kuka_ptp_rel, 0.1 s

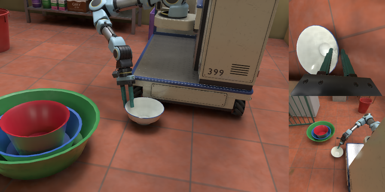R joints 99 103 54 130 51 -48 64, 495 -268 63, 35 23 -91, -29 -89 -34, 27. Torso joints 102. Camera 1549 -42 724, -86 -13 -49, -18 98 6

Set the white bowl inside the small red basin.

GRIP(0.0)
